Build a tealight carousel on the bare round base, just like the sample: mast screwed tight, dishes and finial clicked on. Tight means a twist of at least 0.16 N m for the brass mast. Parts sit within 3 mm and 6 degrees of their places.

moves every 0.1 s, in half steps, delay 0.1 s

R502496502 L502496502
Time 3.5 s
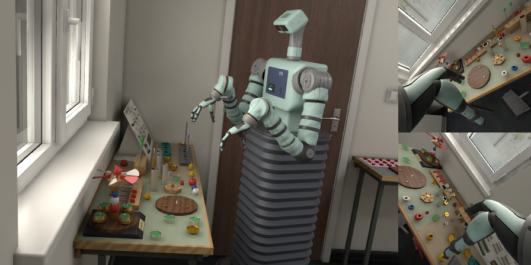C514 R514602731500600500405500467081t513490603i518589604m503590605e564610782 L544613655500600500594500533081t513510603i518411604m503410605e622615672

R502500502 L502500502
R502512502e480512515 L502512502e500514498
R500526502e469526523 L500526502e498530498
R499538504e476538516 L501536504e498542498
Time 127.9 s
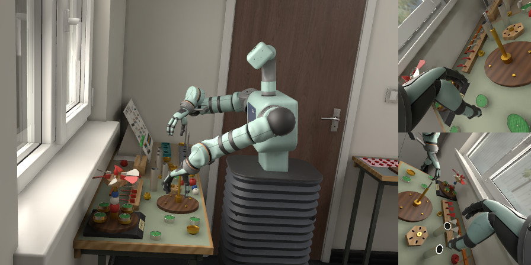C514 R485611692490599487437484424060t513503605i520575606m506575605e503598787 L493646605501600502592500460061t512498605i520425605m505424605e572564571

R448562553502512500500 L504498497498498500500
R459566545502510500500
R469562535502508500500
R480546526
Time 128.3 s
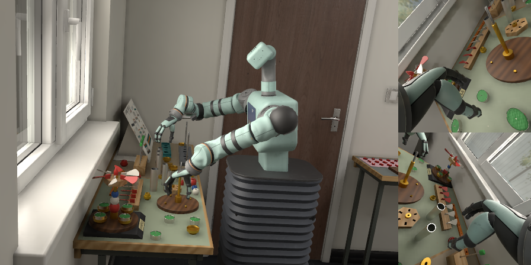C514 R470626705491599490429486431060t513503605i520575606m506575605e509605795 L494646603500600500593500464061t512498605i520425605m505424605e573563571

R488528516
R495512507
hold
R502498502
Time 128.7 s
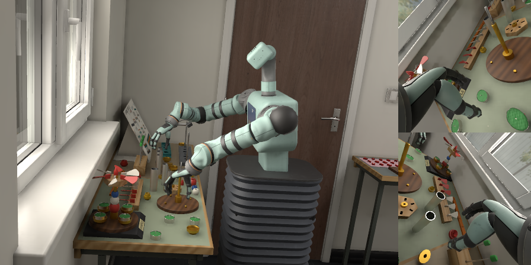C514 R467633709490599491428487432060t513503605i520575606m506575605e512609797 L494646603500600500593500464061t512498605i520425605m505424605e573563571

hold
B500500499
B499499491
B496497477
B494496462
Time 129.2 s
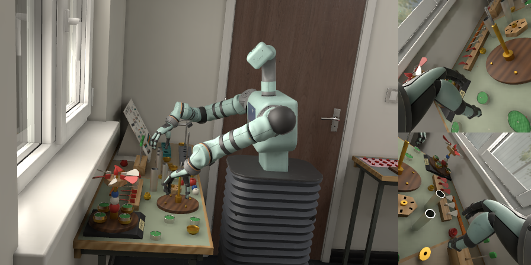C514 R467634710490599491427487433060t513503605i520575606m506575605e513609798 L493646604500600500593500463061t512498605i520425605m505424605e572563571

B492495449
B490494440
B489493435
B489493433
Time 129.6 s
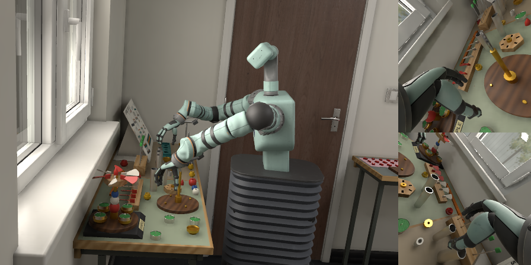C514 R474634735489599493416487447060t513503605i520575606m506575605e532609812 L481646626500600500585500447061t512498605i520425605m505424605e556563578

L502498502 B490493436
B491494444
B492495456
B495497469
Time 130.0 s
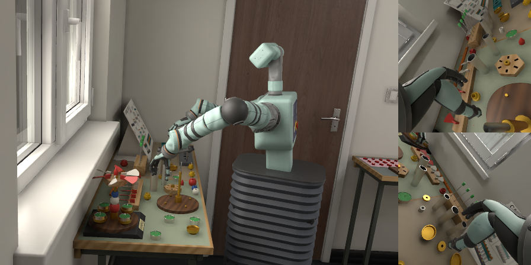C514 R486634760488599495408487463060t513503605i520575606m506575605e558609824 L473646651500600500574500433061t512498605i520424605m505424605e536563591

B498499485
hold
hold
hold
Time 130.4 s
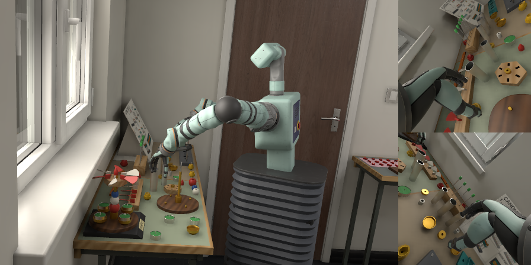C514 R489634764487599496407487467060t513503605i520575606m506575605e566609827 L471646656500600500571500430061t512498605i520425605m505424605e531563595

hold
hold
R491488509
R475478518500502500500
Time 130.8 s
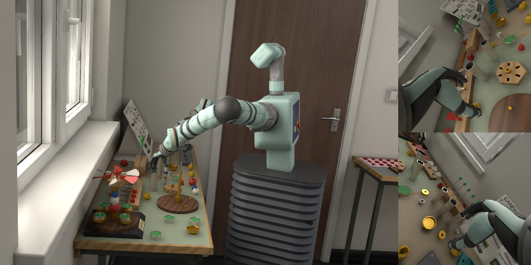C514 R489633764487599496407487467060t513503605i520575606m506575605e566609827 L471646656500600500571500430061t512498605i520424605m505424605e531563595

R461468535500506500500
R454462554500508498500
R455458570502508498500
R458460580502508500500
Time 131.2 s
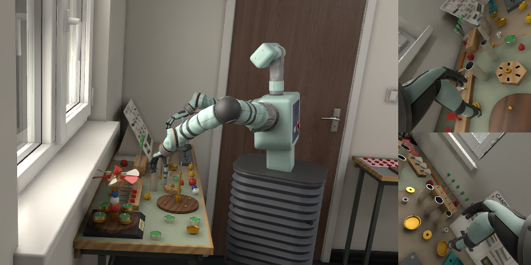C514 R479627774489599496405488471060t513503605i520575606m506575605e563604827 L471646656500600500571500430061t512498605i520424605m505424605e531563595

R464462589500510500500
R470466592500512498500
R477470597502514498500
R483474598502514498500
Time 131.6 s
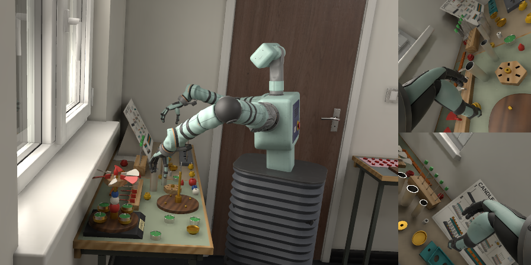C514 R471619793490599497403490479060t513503605i520575606m506575605e563597830 L471646656500600500571500430061t512498605i520425605m505424605e531563595

R490480601502514498500
R498484602502514498500
R506492600502514498500
R510498600502514498500
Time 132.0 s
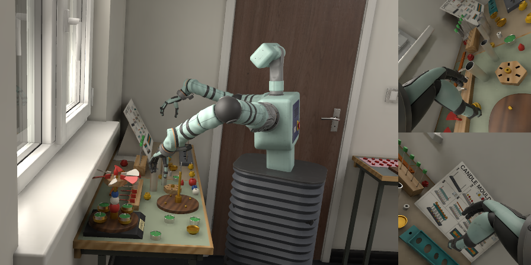C514 R469616816492600499401492489060t513503605i520575606m506575605e565592833 L471646656500600500571500430061t512498605i520425605m505424605e531563595

R518506600501514496500
R526514597501514496500
R531524592502514498500
R536536587502514498500
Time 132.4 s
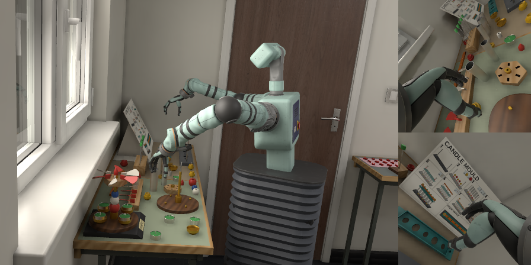C514 R473618838495600500400495500060t513503605i520575606m506575605e569591835 L471646656500600500571500430061t512498605i520424605m505424605e531563595

R539544581500514498500
R540554573499512496500
R540566562501512496500
R541576552502512498500
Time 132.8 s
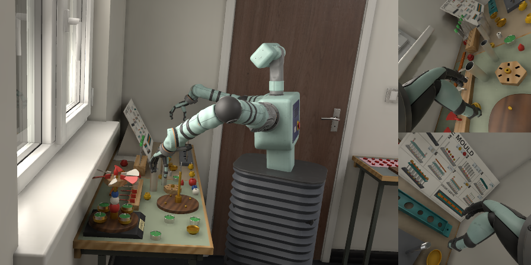C514 R480628854497600499400497508060t513503605i520575606m506575605e575594838 L471646656500600500571500430061t512498605i520424605m505424605e531563595

R535584541500510498500
R529588530500508498500
R521582519502506498500
R514574510502506500500
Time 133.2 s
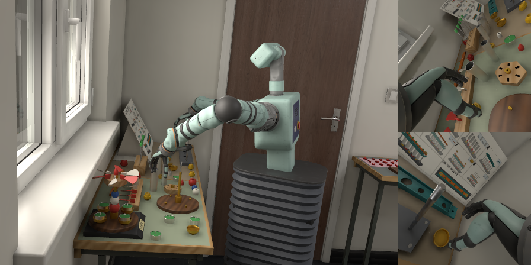C514 R488650865500600500401500517060t513503605i520575606m506575605e580602838 L471646656500600500571500430061t512498605i520424605m505424605e531563595

R507556503
R504534499500500500500
R502514500
hold
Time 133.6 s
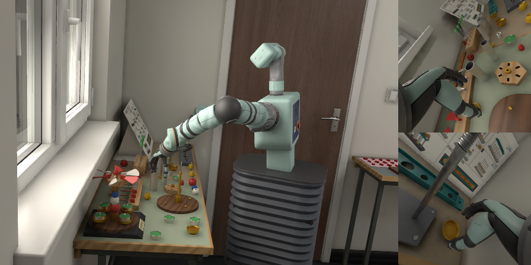C514 R489661866500600500402500518060t513503605i520575606m506575605e580608836 L471646656500600500571500430061t512498605i520424605m505424605e531563595

hold
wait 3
R504496497
hold
hold
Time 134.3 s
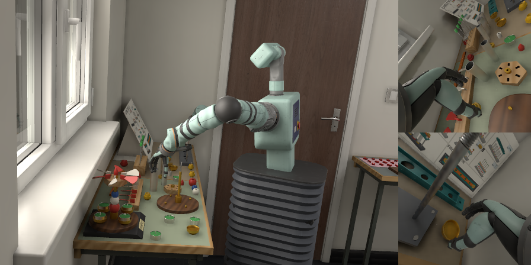C514 R489661865500600500402500518060t513503605i520575606m506575605e579608835 L471646656500600500571500430061t512498605i520424605m505424605e531563595

R502496500
hold
R502498498
R502512498
R500528498t500502500i500498500m500497500
R500532498t500504500i500496500m500495500
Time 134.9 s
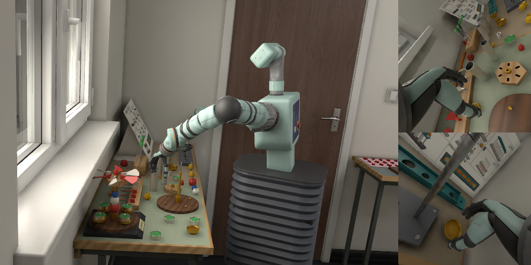C514 R489664865500600500402500518060t513503605i520575606m506575605e579609835 L471646656500600500571500430061t512498605i520425605m505424605e531563595

R502528498t500504500m500495500
R502516498t500504500i500496500m500495500
Rt500504500i500496500m500495500
R504496499t500504500i500496500m500495500
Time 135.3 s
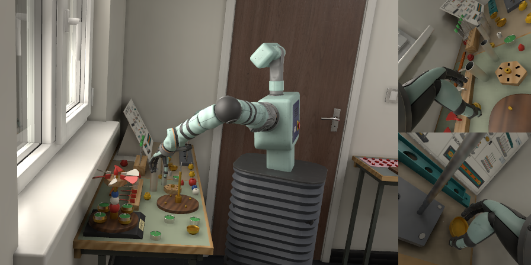C514 R488669865500600500402500518050t513507605i520571606m505569606e577611833 L471646656500600500571500430061t512498605i520425605m505424605e531563595

Rt500504500i500496500m500495500
Rt500504500i500495500m500494500
R502498500t500504500i500495500m500494500
Rt500499500i500495500m500500499
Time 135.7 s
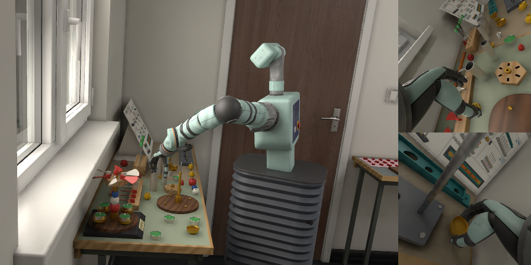C514 R489669865500600500402500518042t513510605i520565606m505564606e577611833 L471646656500600500571500430061t512498605i520425605m505424605e531563595

R502494500i500495500
R502482498t500504500i500499500m500497499
R502466498t501511499i500497499m500494499
R502446498t501517498i500495499m500492499
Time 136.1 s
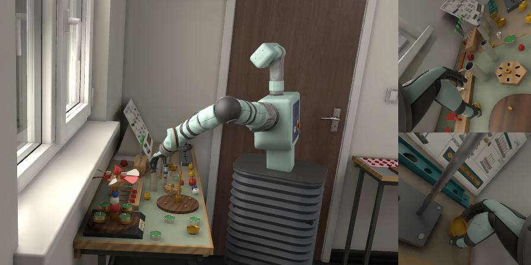C514 R489667865500600500402500518041t513509605i520563606m505563605e578611833 L471646656500600500571500430061t512498605i520425605m505424605e531563595

R497428494t501514498
R490412487500496500500t500510499i499496499m500494499
R483404481500490500500i499496499
R475406468500488500500t500510499
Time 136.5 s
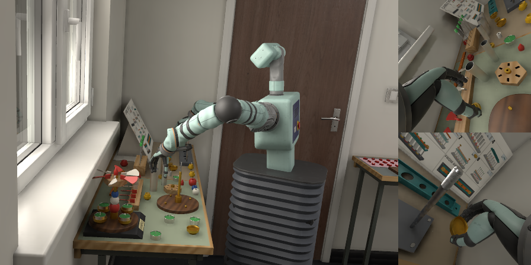C514 R487650863500600500401500516039t513511605i520563605m506563606e579605837 L471646656500600500571500430061t512498605i520425605m505424605e531563595

R467414457500488500500t500512498i500495499m499493498
R460426444500488500500t501513498m499492498
R459438432500486500500t501514498i499494499
R459454422500484500500
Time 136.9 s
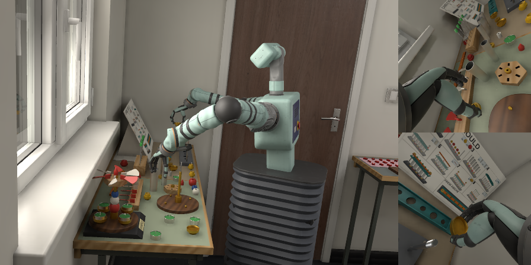C514 R479633852500600501400500507039t513511604i520563605m505563605e574598837 L471646656500600500571500430061t512498605i520425605m505424605e531563595

R462468413498484500500
R467478408498484500500t500512499i500495500
R474488403500482500500t500509499i500496499m501494498
R482498400500482500500t500511499m501493498
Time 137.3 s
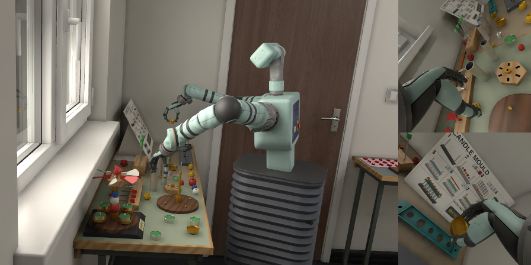C514 R470627832500600500400500494039t513511604i520563605m505563605e566596833 L471646656500600500571500430061t512498605i520425605m505424605e531563595

R490502400500482500500t500513499i499495499
R500506401498482500500t500515498m500492498e486508486
R508508399498484500500
R517510402498484500500
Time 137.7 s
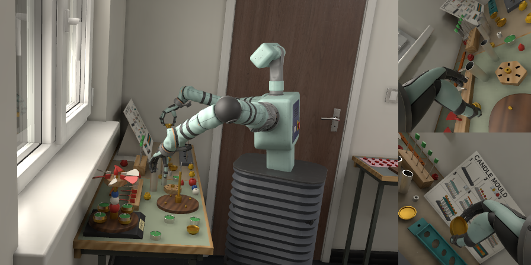C514 R468629810500600500402500480039t513511605i520562605m506562605e562597829 L471646656500600500571500430061t512498605i520425605m505424605e531563595

R523512403498484500500
R529510404500486500500
R536508407500486500500
R544508410498488500500
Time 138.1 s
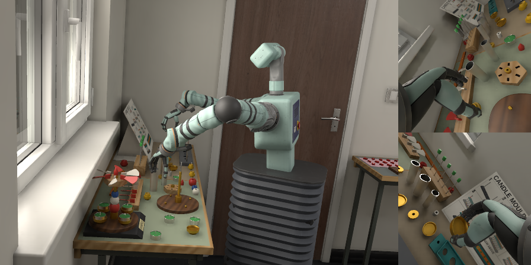C514 R472631791500600501404500471039t513511604i520562605m506563605e561601827 L471646656500600500571500430061t512498605i520424605m505424605e531563595

R549506413498490500500
R550504423500492498500
R547500438500494498500
R535500456
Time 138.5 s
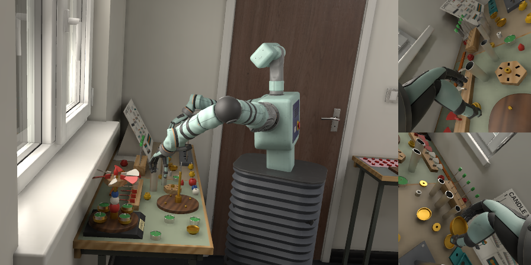C514 R483633771500600501407500463039t513511604i520562605m506563605e561604826 L471646656500600500571500430061t512498605i520425605m505424605e531563595

R526500472
R514498488t501512499m499493498
R506496497t501510499i500497500m499494498
hold
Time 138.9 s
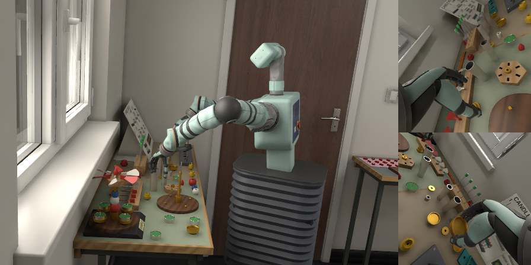C514 R488634764500600501407500462039t513511605i520562605m506563605e560604825 L471646656500600500571500430061t512498605i520425605m505424605e531563595

R502496502498500500500
Rt500510499
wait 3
R502498502
R503498504
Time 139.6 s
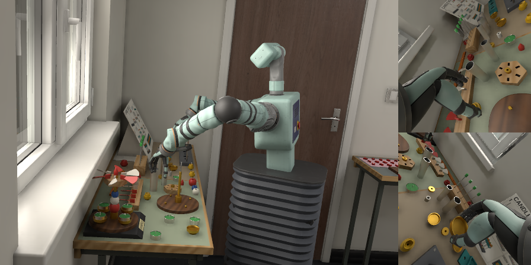C514 R488634764500600500407500462039t513511605i520563605m505563605e561604825 L471646656500600500571500430061t512498605i520425605m505424605e531563595

hold
R504498501
hold
hold
B499503504
